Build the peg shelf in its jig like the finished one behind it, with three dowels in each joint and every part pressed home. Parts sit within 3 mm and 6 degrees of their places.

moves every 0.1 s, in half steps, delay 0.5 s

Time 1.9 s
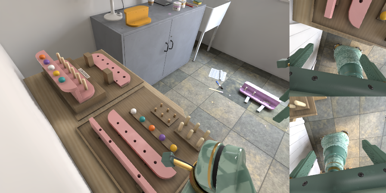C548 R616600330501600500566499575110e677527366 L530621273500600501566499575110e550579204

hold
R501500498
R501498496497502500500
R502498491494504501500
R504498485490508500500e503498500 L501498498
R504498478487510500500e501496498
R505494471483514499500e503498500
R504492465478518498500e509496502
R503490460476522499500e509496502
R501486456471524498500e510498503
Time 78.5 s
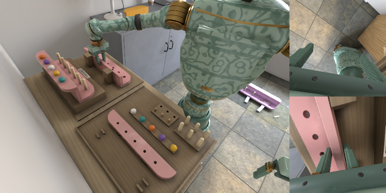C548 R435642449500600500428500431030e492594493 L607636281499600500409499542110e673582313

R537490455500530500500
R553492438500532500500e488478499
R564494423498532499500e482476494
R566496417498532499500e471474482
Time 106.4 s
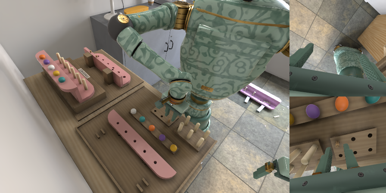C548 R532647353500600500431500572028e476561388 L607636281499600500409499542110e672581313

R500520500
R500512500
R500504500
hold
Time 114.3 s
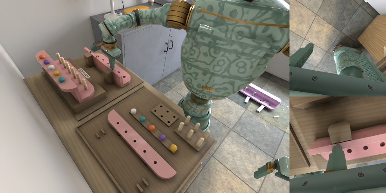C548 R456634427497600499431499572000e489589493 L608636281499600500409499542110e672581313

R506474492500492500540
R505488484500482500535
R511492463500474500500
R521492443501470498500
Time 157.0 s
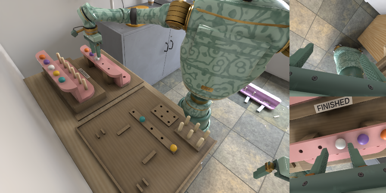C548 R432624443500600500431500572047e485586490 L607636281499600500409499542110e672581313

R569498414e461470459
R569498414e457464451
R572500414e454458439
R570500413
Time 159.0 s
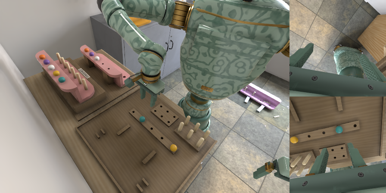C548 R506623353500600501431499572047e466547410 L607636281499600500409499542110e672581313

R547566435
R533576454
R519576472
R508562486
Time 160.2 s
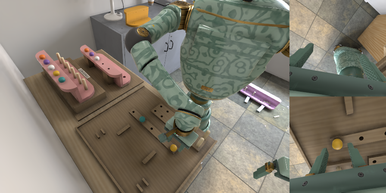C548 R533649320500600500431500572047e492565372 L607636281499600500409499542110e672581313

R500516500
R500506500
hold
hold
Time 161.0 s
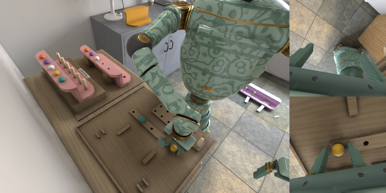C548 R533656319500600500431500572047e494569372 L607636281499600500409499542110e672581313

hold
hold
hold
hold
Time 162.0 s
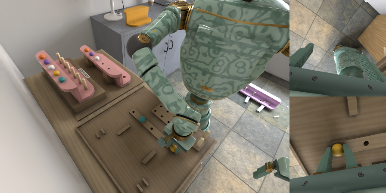C548 R533655319500600500431500572027e494569372 L607636281499600500409499542110e672581313

R457424555
R447440568
R439460579
R435474584
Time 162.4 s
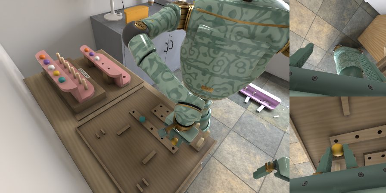C548 R531640321500600499431501572027e490560374 L607636281499600500409499542110e672581313

R432488584
R431496586
R433500587
R433502587
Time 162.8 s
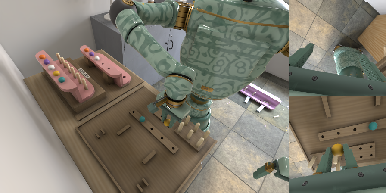C548 R521625334500600499431501572027e480548386 L607636281499600500409499542110e673581313

R433500587
R433500587
R433500587
R432502589
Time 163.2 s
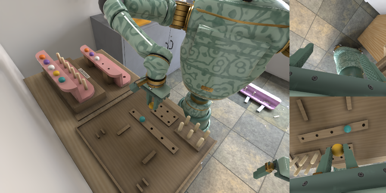C548 R507623352500600499431501572027e467546406 L607636281499600500409499542110e673582313

R433502587
R431502586
R433502587
R433500587
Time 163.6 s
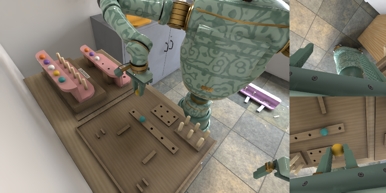C548 R492623370500600499431501572027e460551431 L607636281499600500409499542110e673581313

R433500587
R433502587e547554577
R433504587e548552565
R433502587e547544554
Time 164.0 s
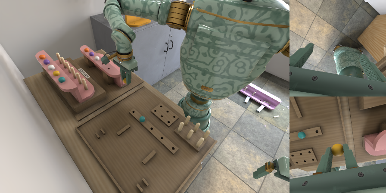C548 R477623389501600499431501572027e462561457 L607636281499600500409499542110e673581313

R433502587e543534543
R434506585e537528534
R439510579e532524527
R447512568e525520520
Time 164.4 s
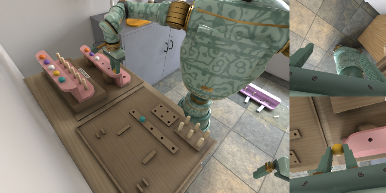C548 R463623407500600499430501572027e471573478 L607636281499600500409499542110e673582313

R461514551e517518511
R474514533e510518503
R489510517
hold
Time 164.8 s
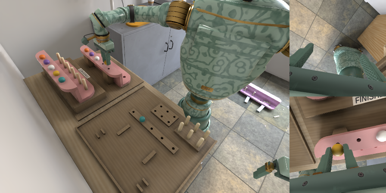C548 R448623425500600499431501572027e481582488 L607636281499600500409499542110e673581313

hold
R500500500
R500502500
R500512500503500500500
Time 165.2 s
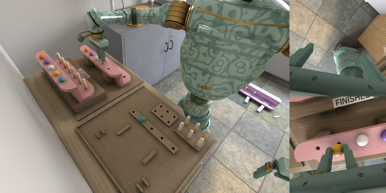C548 R441626434500600499431501572027e485586491 L607636281499600500409499542110e673582313

R500522500
R498524499503500500500
R500524500
R502522501
R500520500e506514499
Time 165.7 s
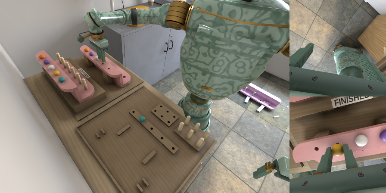C548 R441627434500600500431500572027e485587491 L607636281499600500409499542110e672581313

R502516501e506514499
Re504512498
hold
R502516501
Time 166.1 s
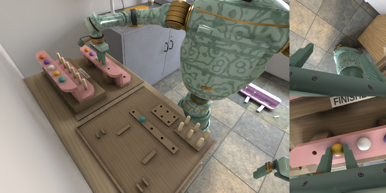C548 R441632434500600502431499572027e485588490 L607636281499600500409499542110e672581313

hold
R502510501
R502504501500500497512
R502502501
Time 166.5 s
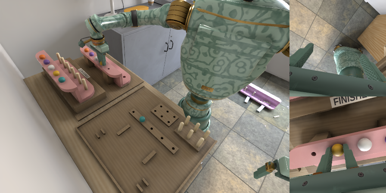C548 R440633434499600501431498572027e485589490 L608636281499600500409499542110e672581313

R502496501
R502480501
R500464500502500501508
R501462498e491484498
R505468494500500500500
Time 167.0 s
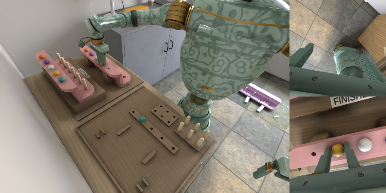C548 R440633434500600501431499572039e485589490 L607636281499600500409499542110e672582313

R517476478
R532484459
R545490439e476480482
R556494424e469482471
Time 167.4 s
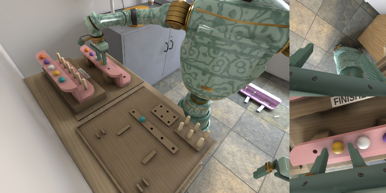C548 R441629434500600502431499572047e484586490 L607636281499600500409499542110e673581313

R559494417497500500500
R562496414
R564500413
R564500413
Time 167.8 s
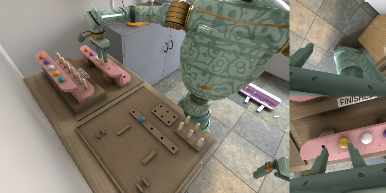C548 R444624429500600502431499572047e482582489 L607636281499600500409499542110e673582313

R564498413
R564498413
R563498412
R563500412
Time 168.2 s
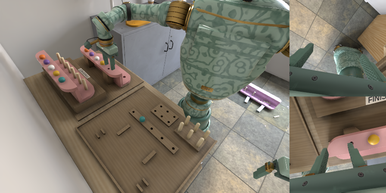C548 R457623412500600501431499572047e474576481 L607636281499600500409499542110e672581313

R564502411496500499500
R563508412
R563520415
R559532417e507482386
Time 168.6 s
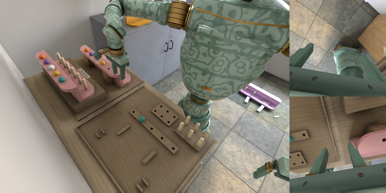C548 R471623393500600502431498572047e464565464 L607636281499600500409499542110e672581313

R552550426e512498396 Le502502501
R543568437
R531576456
R518574473
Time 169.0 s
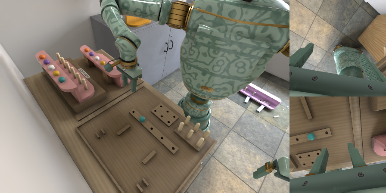C548 R485624374500600501431499572047e459556440 L607636281499600500409499542110e672581313

R507560488
R501542496
R498522499
hold
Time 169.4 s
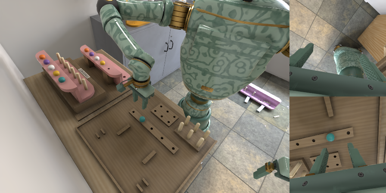C548 R497635358500600501431499572047e462556417 L607636281499600500409499542110e672582313

hold
hold
R500512500
R500526500
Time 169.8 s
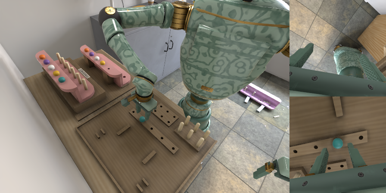C548 R500648355500600501431500572047e464562410 L607636281499600500409499542110e672582313

R499528502
R499524502
R500514500
R500506500
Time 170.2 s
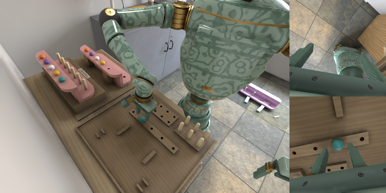C548 R500649355500600500431500572047e464563410 L607636281499600500409499542110e672582313

hold
hold
R502500501500500500460
R502500501500500500460
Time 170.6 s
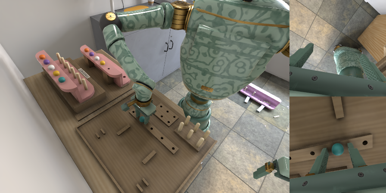C548 R499655355500600500431500572047e464566409 L607636281499600500409499542110e672582313

R500498500500500500460
R500498500
hold
hold
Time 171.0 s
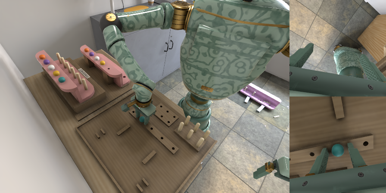C548 R499656355500600500431500572047e464567409 L607636281499600500409499542110e672582313

R500482503
R500460503
R498438506
R494422511
R484414523
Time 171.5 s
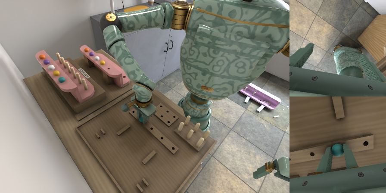C548 R499656355500600500431500572027e464567409 L607636281499600500409499542110e672582313

R475414539
R463426555
R455440569
R447458578
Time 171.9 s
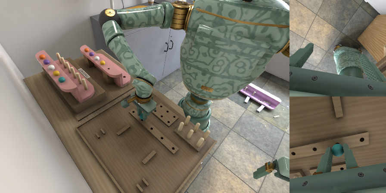C548 R499648355500600500431500572027e463562411 L607636281499600500409499542110e672582313

R444472583
R441486586
R441496586
R441500586
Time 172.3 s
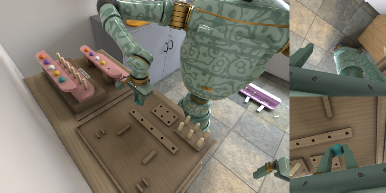C548 R494630363500600499431501572027e460555425 L607636281499600500409499542110e672582313

R442500589
R439500589e542550593
R440502588e546554584
R441506586
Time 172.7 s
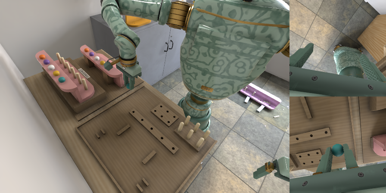C548 R482623380500600499431501572027e460559450 L607636281499600500409499542110e672582313

R441508586
R446510580
R455510569e536530535
R466514550
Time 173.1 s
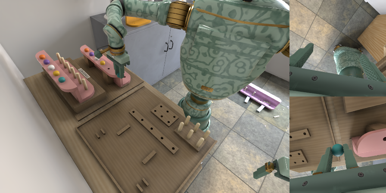C548 R469623399500600499431501572027e467569472 L607636281499600500409499542110e672582313

R478516531
R491510515
hold
hold
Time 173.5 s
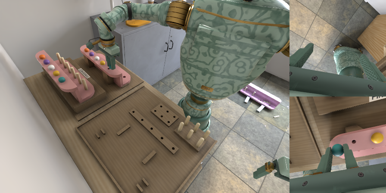C548 R456624416501600499431501572027e478578486 L607636281499600500409499542110e672582313

hold
R498510499
R498522499
R499526502
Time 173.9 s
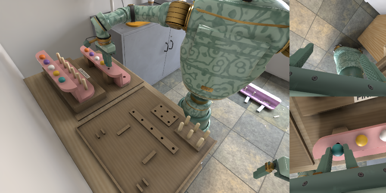C548 R451627424500600500431500572027e482582489 L607636281499600500409499542110e672582313

R500524500
R500522500e504512501
R502520501e506514502
hold
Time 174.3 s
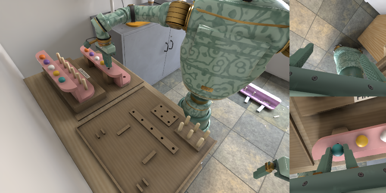C548 R451628423500600500431500572027e482582489 L607636281499600500409499542110e672582313

R502516501
hold
hold
R502508501
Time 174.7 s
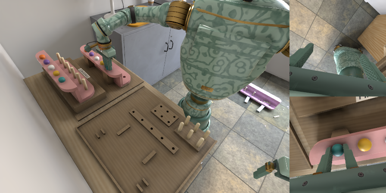C548 R451633423499600500431500572027e482583489 L607636281499600500409499542110e672582313

R502502501500500497512
R502500501
hold
hold
R502496501
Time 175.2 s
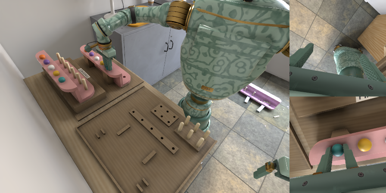C548 R451633423499600500431500572027e482584489 L607636281499600500409499542110e672582313

R499480502
R500464500500500500497
R504460498e494488498
R509466492e494492498
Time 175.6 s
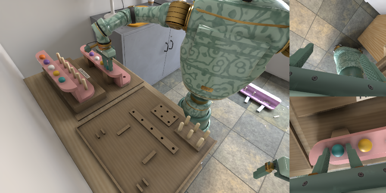C548 R451633423500600500430500572039e482583489 L607636281499600500409499542110e672582313

R523476477e487488490
R539486459e477478480
R556490440e470474474
R571494428e460470457
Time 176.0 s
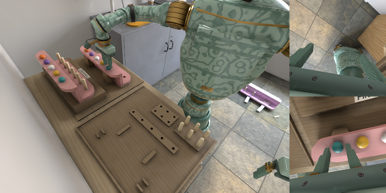C548 R451628423500600499430501572036e482582489 L607636281499600500409499542110e672582313

R577498423e454464445
R578498422e453460431
R580498420e451454416
R581498421
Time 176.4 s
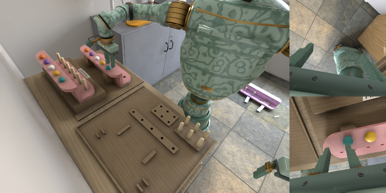C548 R457623417500600500431500572036e479578487 L607636281499600500409499542110e672582313

R584500424
R587500426
R589498430
R591498431
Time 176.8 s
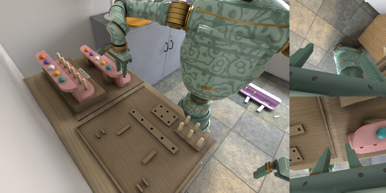C548 R474622400500600500431500572036e469571474 L607636281499600500409499542110e672582313

R591498434e509456368
R595498437e520460369
R596500441e531464375
R600500443e541476378
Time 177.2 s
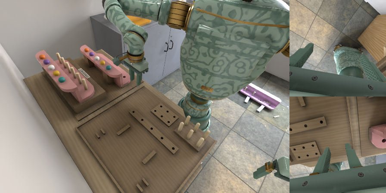C548 R493623384500600501431499572036e460559451 L607636281499600500409499542110e672582313

R598500445e552482384
R600504446
R600510446
R598520449
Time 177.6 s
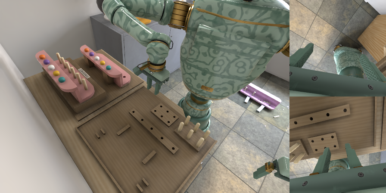C548 R513623370500600501431499572036e462549422 L607636281499600500409499542110e672582313

R581536457
R563546465
R539544479
R516536489
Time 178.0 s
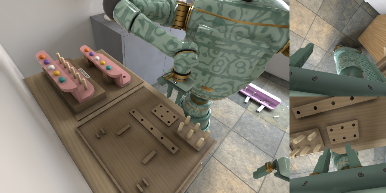C548 R534624359500600501431499572036e473545396 L607636281499600500409499542110e672582313

R505522496
hold
hold
hold
